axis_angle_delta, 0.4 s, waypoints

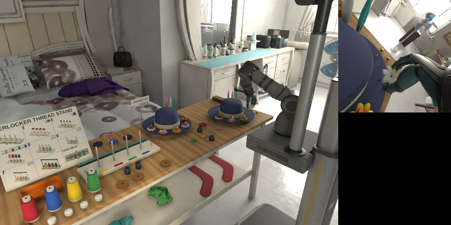R 458 -253 103, 0 1 -100, 4 -100 -1, 49, tips 12 7 105, 20 68 105, 6 70 105. Base. Camera -484 1195 784, 72 -56 -40, -62 -78 -2

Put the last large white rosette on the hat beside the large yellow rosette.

position: 0.1 0.0 -3.3; gripper: 3.4; thumb: 0.1 1.4 -0.1; index: 0.0 -0.7 0.0; middle: 0.0 -0.6 -0.1
